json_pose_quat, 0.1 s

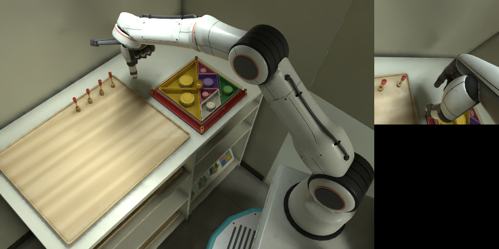R 766 -289 128, -4 2 -100, 43 -90 -4, 30, tips 21 30 177, 22 100 178, 9 62 106, -14 57 94, -30 55 85. Base. Camera 277 496 1044, 19 -55 -81, -92 -38 4
{"arm": {"position": [0.766, -0.289, 0.128], "rotation": [0.016, -0.975, -0.219, 0.019], "gripper": 0.030, "thumb": [0.021, 0.030, 0.177], "index": [0.022, 0.100, 0.178], "middle": [0.009, 0.062, 0.106], "ring": [-0.014, 0.057, 0.094], "little": [-0.030, 0.055, 0.085]}, "base": [0.000, 0.000, 0.000]}

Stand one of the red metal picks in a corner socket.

{"arm": {"position": [0.812, -0.276, 0.126], "rotation": [0.014, -0.974, -0.227, 0.016], "gripper": 0.015, "thumb": [0.021, 0.041, 0.177], "index": [0.022, 0.088, 0.178], "ring": [-0.014, 0.057, 0.093], "little": [-0.030, 0.055, 0.084]}}
